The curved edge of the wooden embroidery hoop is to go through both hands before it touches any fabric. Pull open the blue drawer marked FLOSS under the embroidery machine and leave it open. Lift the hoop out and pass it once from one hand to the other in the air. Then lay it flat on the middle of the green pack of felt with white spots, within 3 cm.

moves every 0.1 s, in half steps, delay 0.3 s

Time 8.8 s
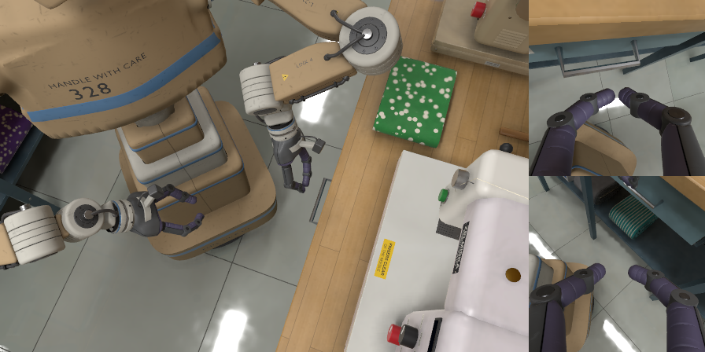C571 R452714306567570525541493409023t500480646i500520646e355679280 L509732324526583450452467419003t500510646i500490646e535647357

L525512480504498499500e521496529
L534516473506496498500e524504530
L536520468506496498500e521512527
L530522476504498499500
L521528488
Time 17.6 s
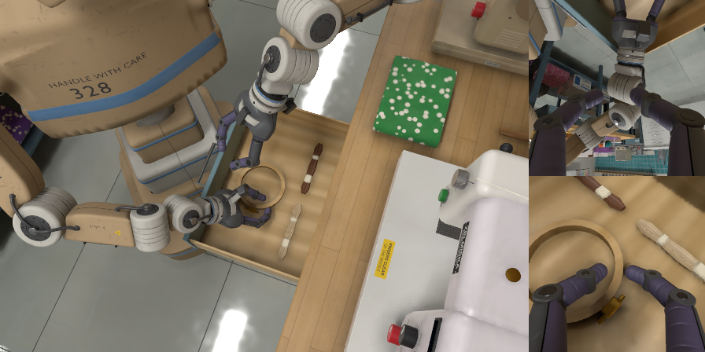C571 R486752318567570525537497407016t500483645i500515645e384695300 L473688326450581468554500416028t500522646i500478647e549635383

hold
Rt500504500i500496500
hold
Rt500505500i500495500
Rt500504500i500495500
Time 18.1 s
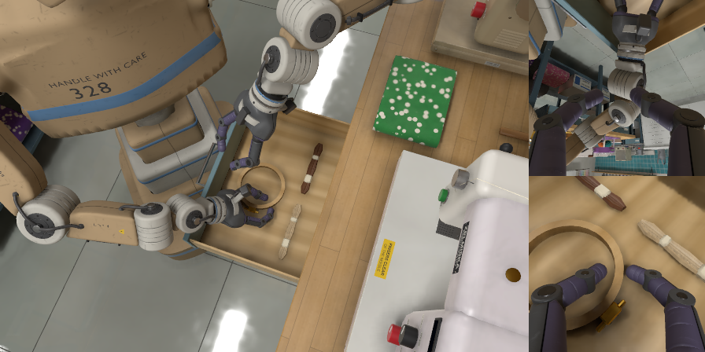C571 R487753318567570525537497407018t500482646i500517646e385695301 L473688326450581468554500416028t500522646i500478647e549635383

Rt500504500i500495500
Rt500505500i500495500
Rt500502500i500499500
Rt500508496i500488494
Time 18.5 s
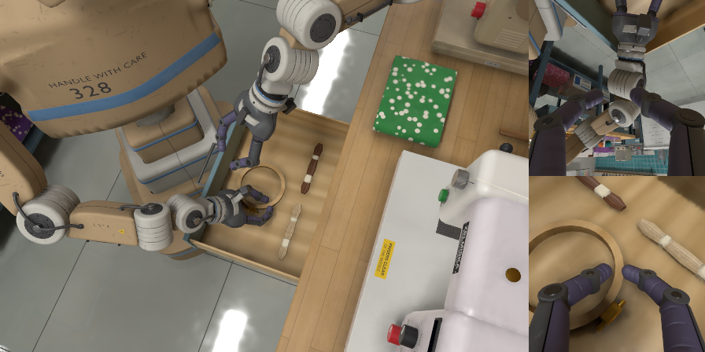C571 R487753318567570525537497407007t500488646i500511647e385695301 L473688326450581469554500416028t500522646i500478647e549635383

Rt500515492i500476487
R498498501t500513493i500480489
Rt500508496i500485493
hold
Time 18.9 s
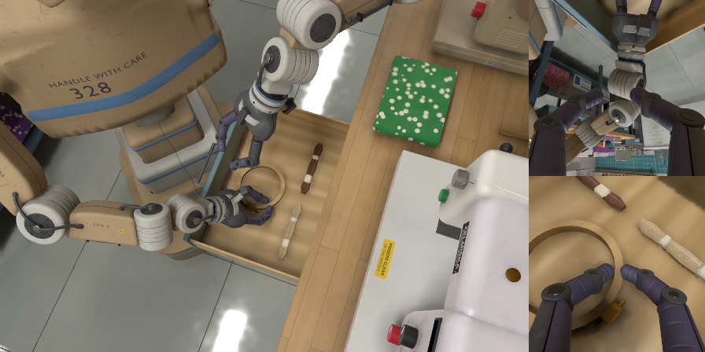C571 R487753318567570525537497407003t500490645i500509646e385695301 L473688326450581469554500416028t500522646i500478647e549635383

hold
hold
R497486500500502500500e501492492
R496470498 Le498494501
R494452492502502499500
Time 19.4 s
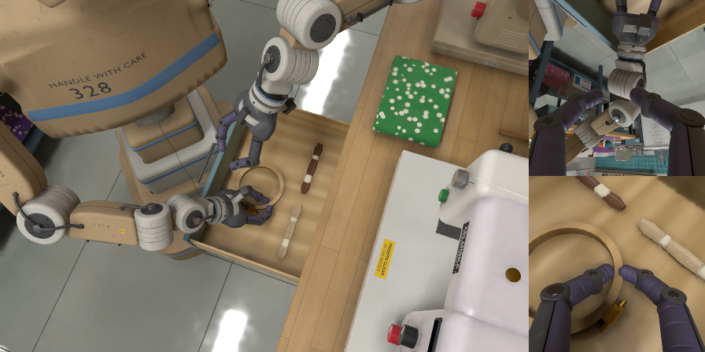C571 R487753318567570525537497407003t500490645i500509646e385695301 L473688326450581468554500416028t500522646i500478647e549635383

R490440485502504499500
R490432472502504499500
R492426461502504499500
R491426453502504499500t500511495i500483492 L498500497
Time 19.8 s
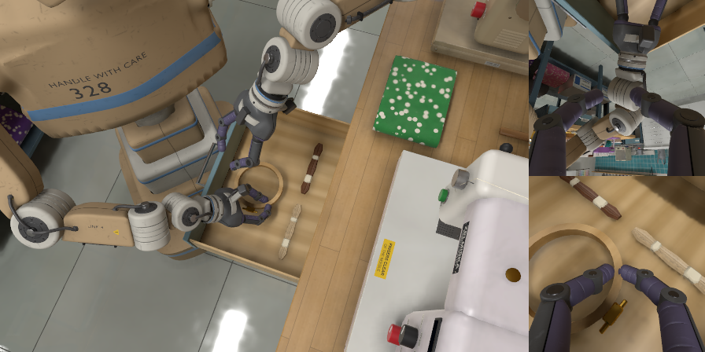C571 R486744316568570523535497406003t500489645i500509646e383693297 L473688326450581468554500416028t500522646i500478647e549634384

R490428449500504497500t500514494i500479490 L498504491
R490432446t500516492i500476487 L498512481500498497500
R491432441502502499500t500510496i500485493e501448469 L498518471501498494500
R493434439502502499500t500509496i500486494 L500520464
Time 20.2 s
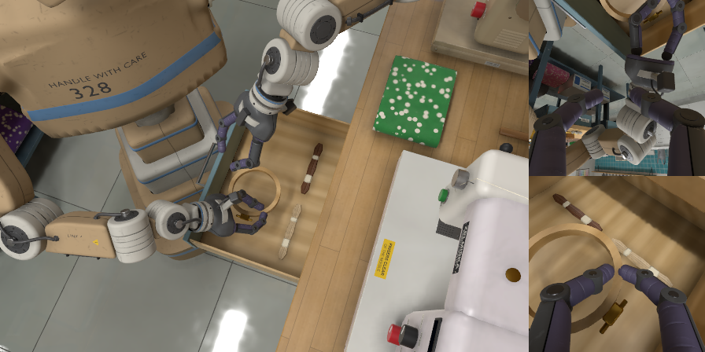C571 R484729306570569521532497405003t500490645i500509646e381686291 L473689324450581469554501416028t500522646i500478647e548635383

R493436439 L500520464502500496500
R493444447500502500500 L500520464
R493452452500504500500 L498520466499498496500
R494464464 L499518470499498496500
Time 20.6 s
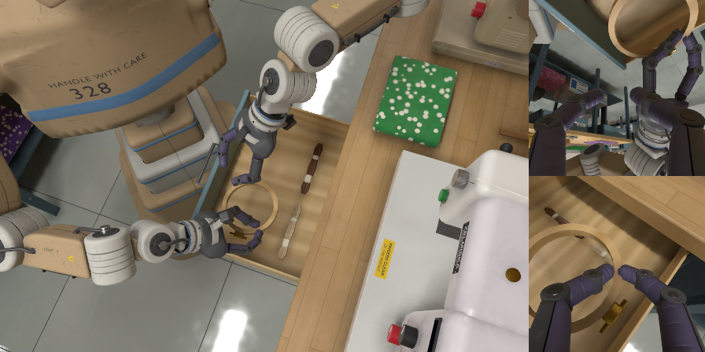C571 R483715292570568521530498405003t500489645i500509646e381675285 L474694317453583469554500416028t500522646i500478647e546636376

R495476478 L498512476500498497500
R497486490 L498506488
hold
hold
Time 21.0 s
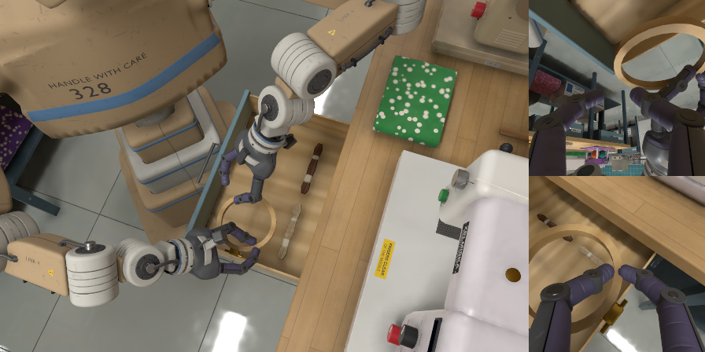C571 R482708284571568520529498404003t500489645i500509646e381669283 L474698310455584469555499417028t500522646i500478647e543638370

hold
L497506500496500498500i500501500
L497516500492502499500t500499500
L494520499492502499500t500494498i500507498
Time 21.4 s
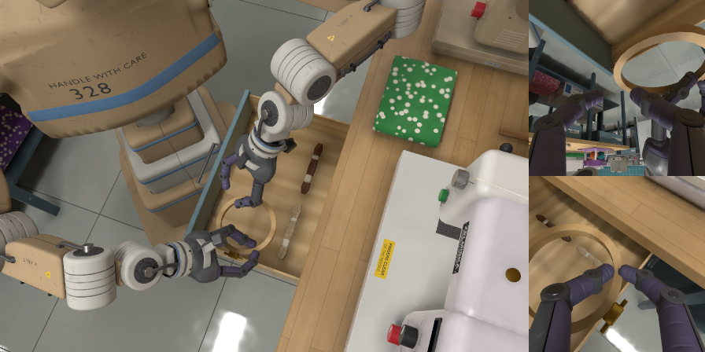C571 R482707283571568520529498404003t500489645i500509646e382668283 L474699310455584469556499417028t500522646i500478647e543638370

L494522499494500499500t500497500i500503500
L493522498t500494498i500508498
L492522496t500501501i500499501
L492518496
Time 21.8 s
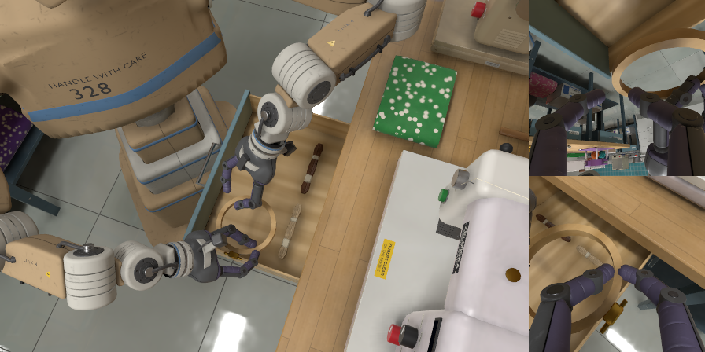C571 R482707283571568520529498404003t500489645i500509646e382668283 L474703309455582465555495416020t500518645i500482646e544642370

L493516498
L497508500t500501500
hold
hold
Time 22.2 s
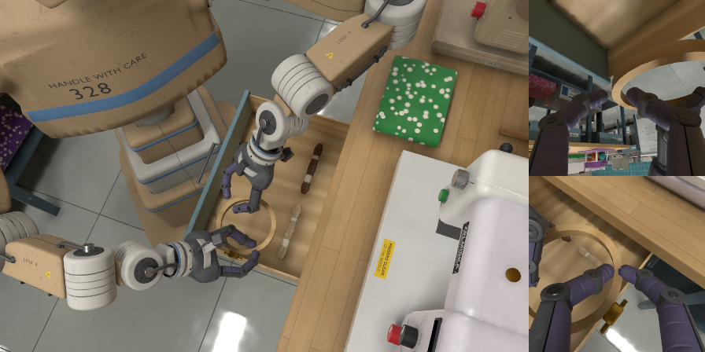C571 R482707283571568520529498404003t500489645i500509646e382668283 L472708308455582465555494416020t500519646i500482647e543645369

Lt500495500i500505500
hold
Lt500495500i500505500
Lt500495500i500505500
Lt500495500i500505500
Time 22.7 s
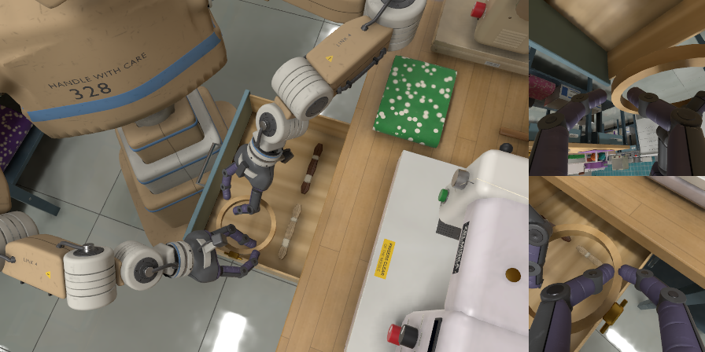C571 R482707283571568520529498404003t500489645i500509646e382668283 L473709308455582465555494417016t500516646i500484647e544645369

Lt500495500i500505500
Lt500499499i500503499
Lt500491495i500515493
Lt500483491i500527485
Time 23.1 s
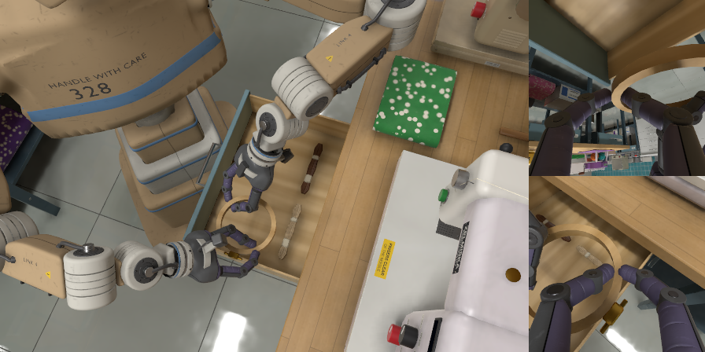C571 R482707283571568520529498404003t500489645i500509646e382668283 L473709308455582465555494417006t500511647i500488648e544645369

Lt500477487i500533479
Lt500478488i500532480
hold
hold
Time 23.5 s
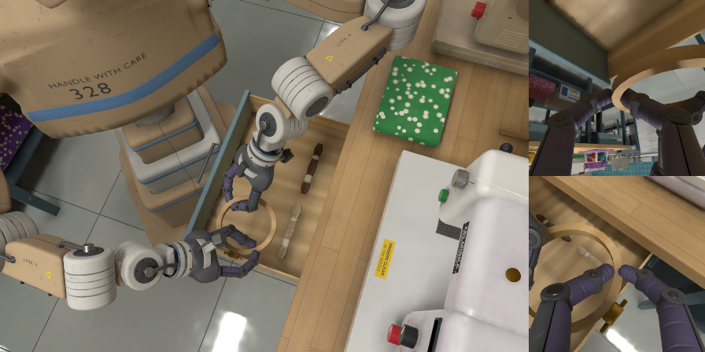C571 R482707283571568520529498404004t500489645i500509646e382668283 L473709308455582465555494417002t500509645i500490646e544645369

hold
Rt500505498i500493497
Rt500499500i500499500
Rt500498500i500502500
Rt500496500i500504500
Rt500491500i500511500
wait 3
Ri500501500
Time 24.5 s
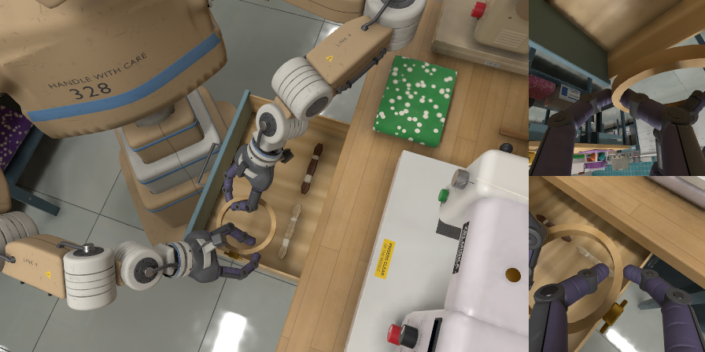C571 R482707283571568520529498404022t500480646i500518647e382668283 L473709308455582465555494417002t500509645i500490646e544645369

hold
R493488501
R483474498
R470462498
R459458500
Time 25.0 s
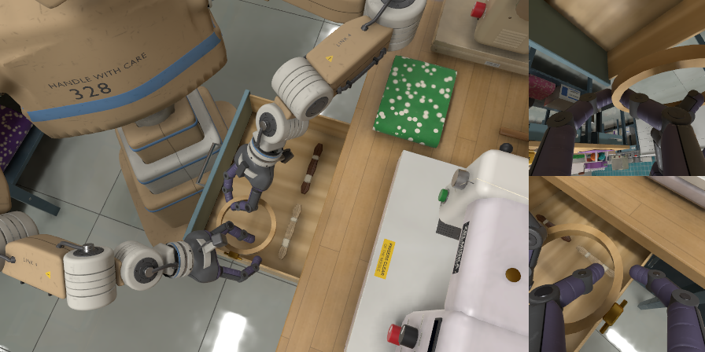C571 R482706283571568520529498404026t500479646i500521647e381668282 L473709308455582465555494417002t500509645i500490646e544645369

R448464506500496500500 L503494507499498498500
R434476517500494500500 L514490517500496500500
R425490524500492500500e433508484 L529484533502492499500
R421500530502492499500e426504485 L548478551503486498500e527482563
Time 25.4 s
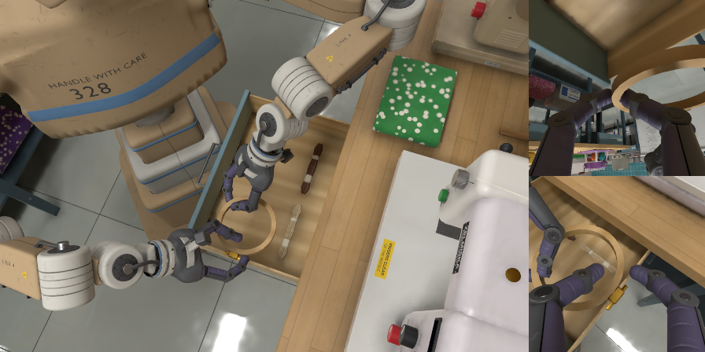C571 R474699283571568520529497404026t500479646i500521647e375666279 L473709309456582465555494417002t500509645i500490646e544645370

R421506532503490500500e423502490 L561476561503482498500e532482582
R422506534501490502500e425498493 L568474566503480500500e529488597
R428506532501490502500e435502498 L571474566503480500500
R433506528500492500500 L575476571503480498500
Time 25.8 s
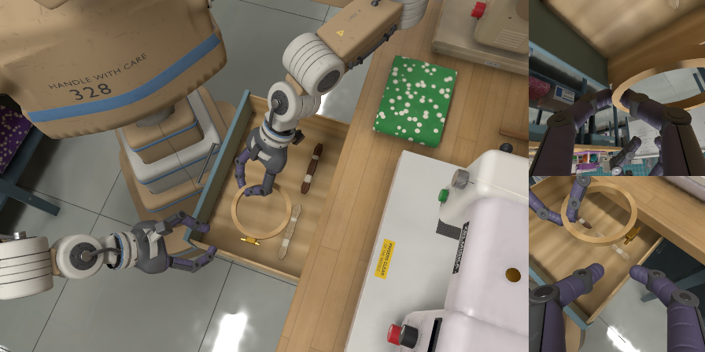C571 R457698289570567524534497406026t500479646i500521647e359668277 L483705318460583462563495423002t500509645i500490646e550642383

R449504520500494500500 L575478568503478498500
R473500511 L575480565503478500500
R488500504 L578482566503476500500
L580484564503476500500
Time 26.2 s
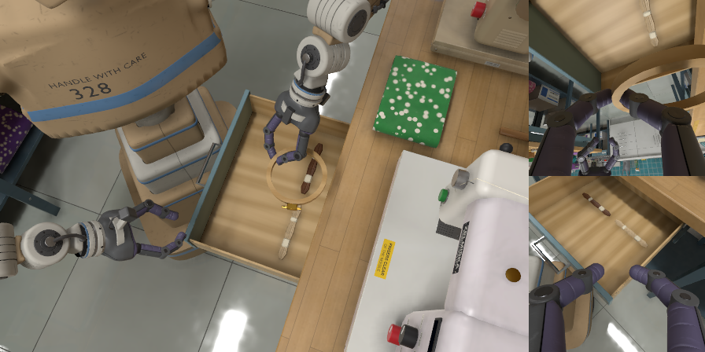C571 R444700295569568527539497408026t500479646i500521647e346669277 L500700333467584457575495434002t500509645i500491646e553642408

R498498501 L579486560502476499500
L581488560500474500500
L582492558500472500500
L585496558500472500500
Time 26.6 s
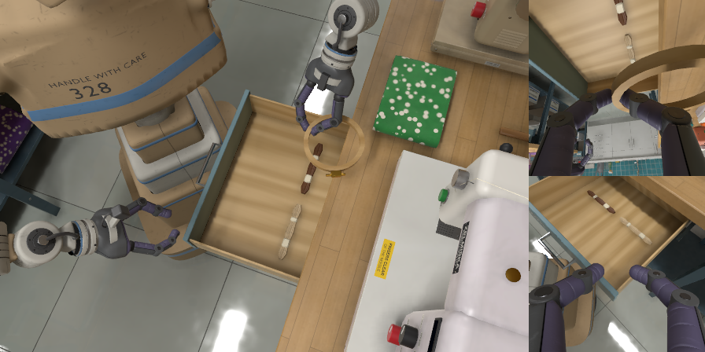C571 R443700295568568528540497408026t500479646i500521647e345669277 L518697346475584452586496448002t500509645i500491646e549647431

L585500555500470500500
L584504551498470501500e464496552
L585508545497470502500e465484543
L586514541497468502500
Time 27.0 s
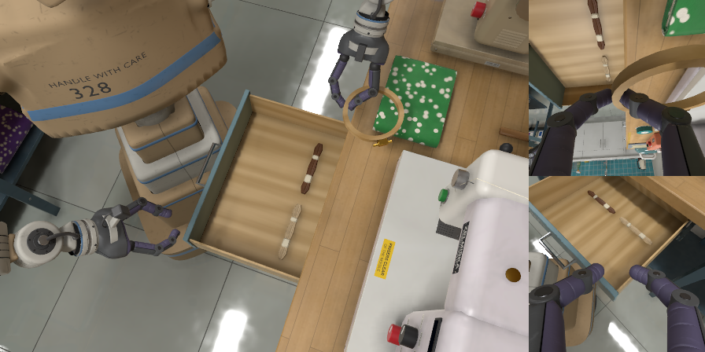C571 R443700295568568528540498408026t500479646i500521647e345669277 L537696358484583447595497468002t500509645i500491646e540651447

L575520533497472500500
L550526521497480500500
L527530512497488500500
L509530505499494498500
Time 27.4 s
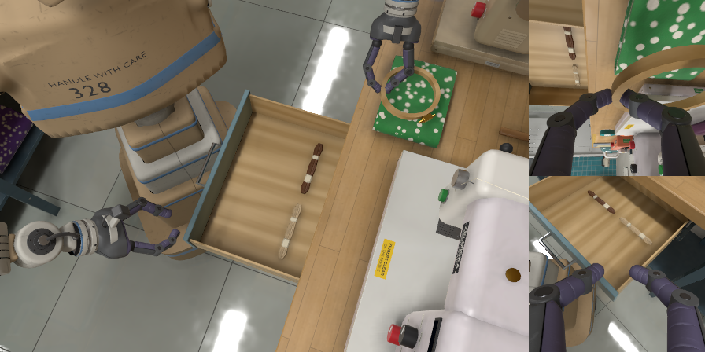C571 R443700295568568528540498408026t500479646i500521647e345669277 L555700367494582443599499489002t500509645i500491646e534649455

L501520502
L498506501
hold
hold
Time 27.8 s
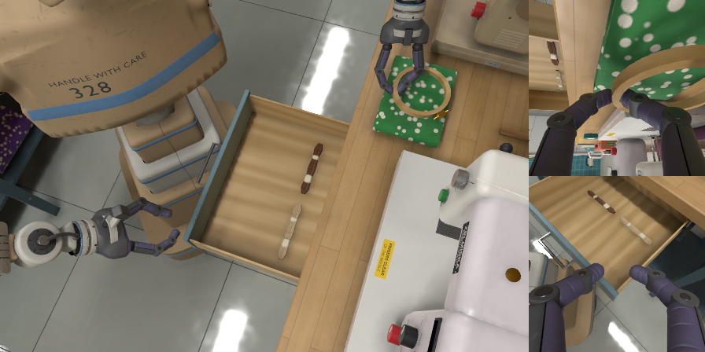C571 R443700295568568528540498408026t500479646i500521647e345669277 L559707368497581441600499495002t500509645i500491646e533649456

hold
hold
hold
L497496500
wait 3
L498498501
L498502501
L497506500
L496506501
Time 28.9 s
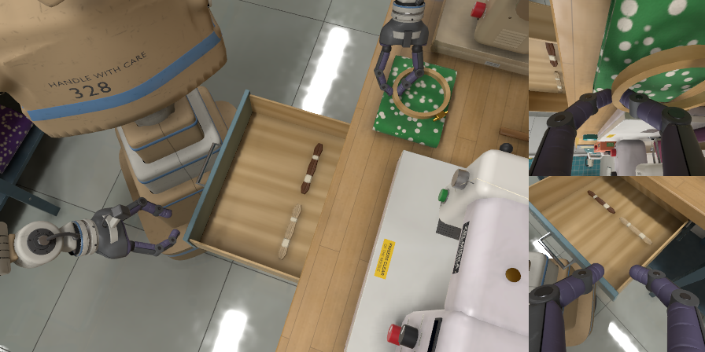C571 R443700295568568528540497408026t500479646i500521647e345669277 L559707368498581441600499495002t500509645i500491646e533649456

L497506502499500498500
L498506501
L498504501
L498504501
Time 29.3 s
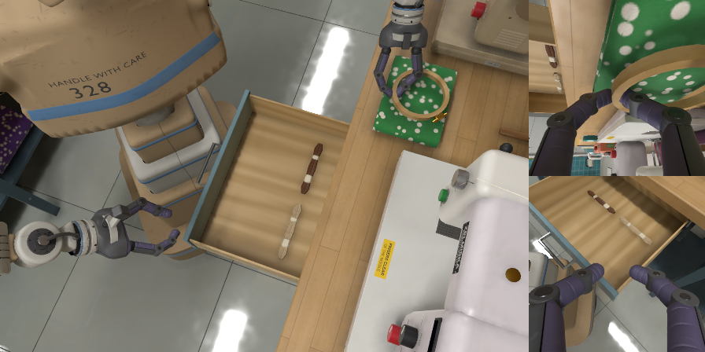C571 R443700295568568528540498408026t500479646i500521647e345669277 L559709368498581441600499495002t500509645i500491646e533649457

L498504501
L497504500
L497504500
L496504501
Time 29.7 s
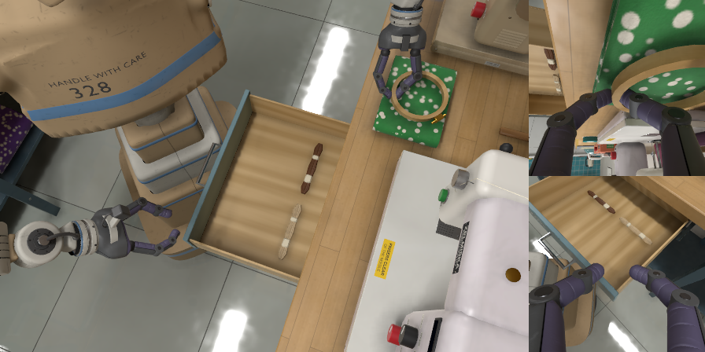C571 R443700295568568528540498408026t500479646i500521647e345669277 L559711368498581441600499495002t500509645i500491646e533650457

L498496501
hold
hold
L496496501
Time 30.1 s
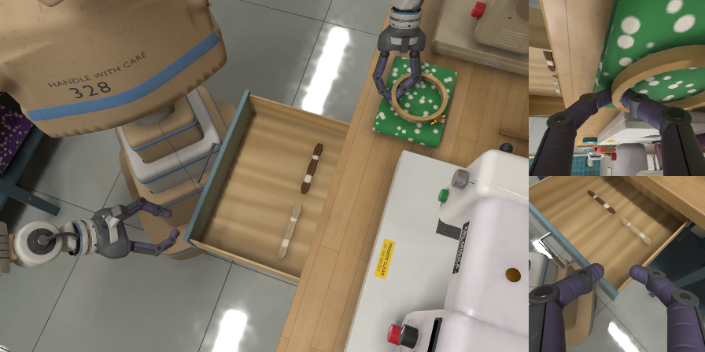C571 R443700295568568528540497408026t500479646i500521647e345669277 L559712368498581441600499495002t500509645i500491646e533650457

hold
hold
Lt500481490i500529483
Lt500491496i500514494
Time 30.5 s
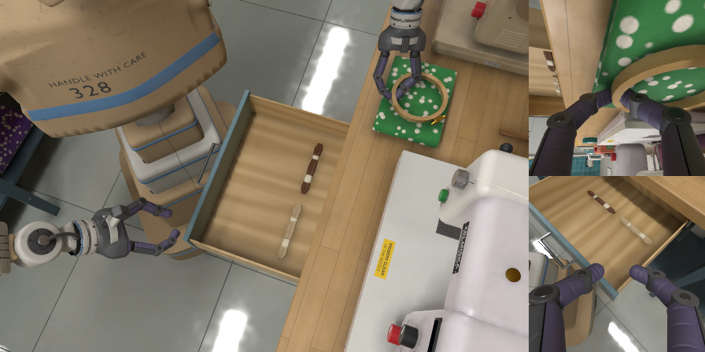C571 R443700295568568528540497408026t500479646i500521647e345669277 L559711368498581441600499495002t500509645i500491646e533649457

Lt500501500i500499500
Lt500502500i500498500
Lt500504500i500496500
Lt500509500i500491500
Lt500510500i500490500
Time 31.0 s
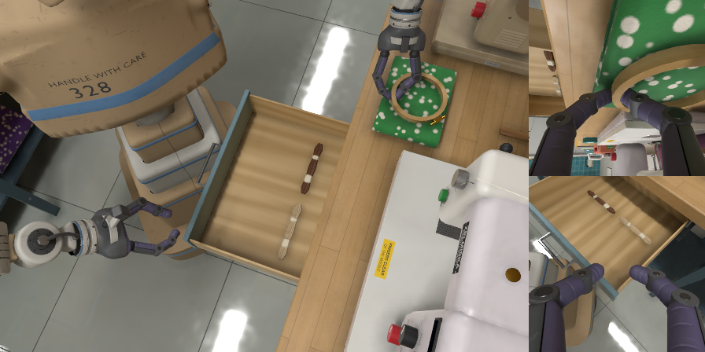C571 R443700295568568528540498408026t500479646i500521647e345669277 L559711368498581441600499495005t500511646i500489646e533649457

Lt500506500i500491500
Li500493500
hold
Li500497501
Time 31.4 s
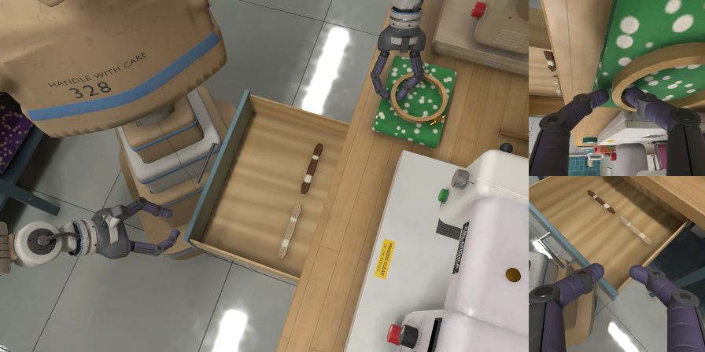C571 R443700295568568528540498408026t500479646i500521647e345669277 L559711368498581441600499495023t500520646i500481646e533649457

L497484502i500499501
L497468505
L487454506i500503500
L474448506i500504500
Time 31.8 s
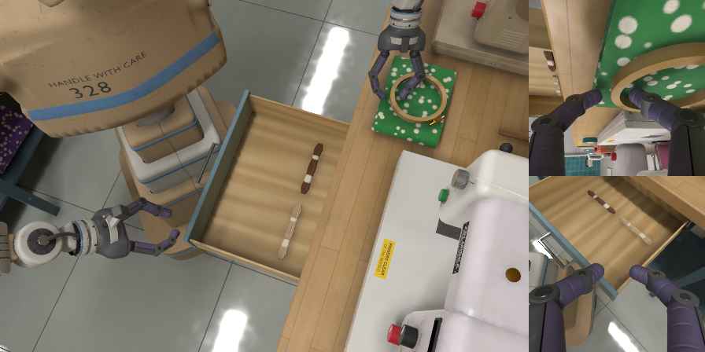C571 R443700295568568528540498408026t500479646i500521647e345669277 L559711368498581441600499495028t500521646i500476646e533649457

L454444503
L440444502
L442454501500500500500
L456468502
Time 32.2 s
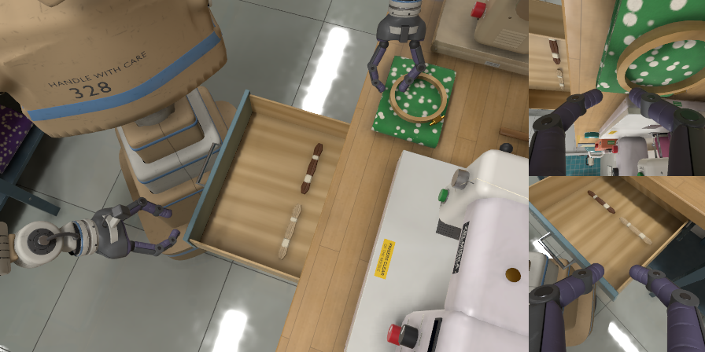C571 R443700295568568528540498408026t500479646i500521647e345669277 L555701369498581441600498495026t500521646i500479647e530648459

L473480501
hold
hold
L497496500
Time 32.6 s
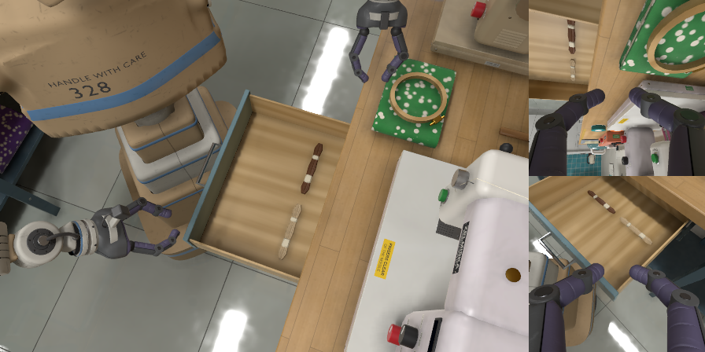C571 R443700295568568528540498408026t500479646i500521647e345669277 L545693369499581441600498496025t500521646i500480647e528648461

hold
hold
hold
hold
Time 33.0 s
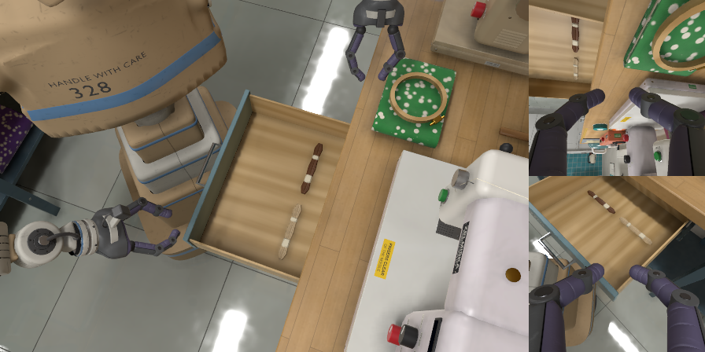C571 R443700295568568528540498408026t500479646i500521647e345669277 L544693369499581441600498495025t500521646i500480647e529648460

hold
hold
hold
hold
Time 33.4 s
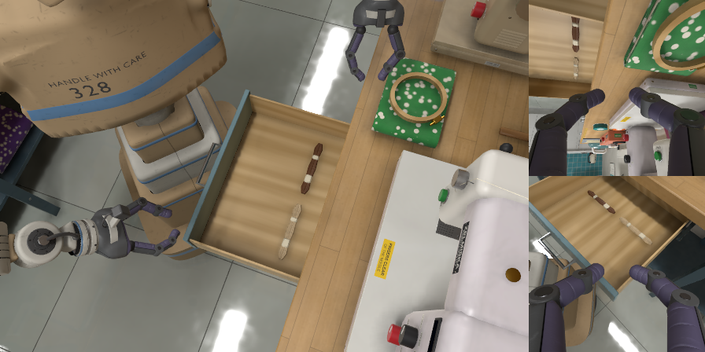C571 R443700295568568528540498408026t500479646i500521647e345669277 L544693369498581441600498495025t500521646i500480647e529648460

hold
hold
hold
hold
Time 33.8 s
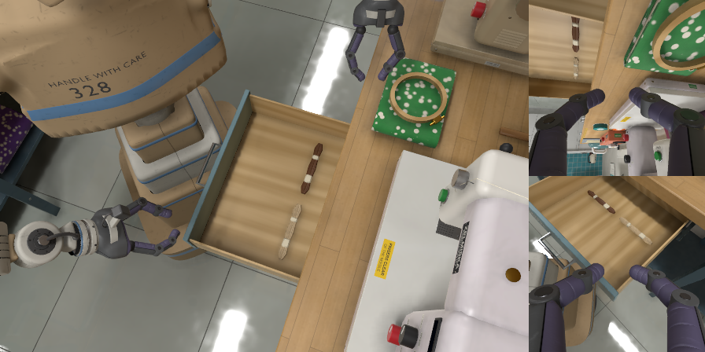C571 R443700295568568528540498408026t500479646i500521647e345669277 L544693369498581441600498495025t500521646i500480647e529648460

done
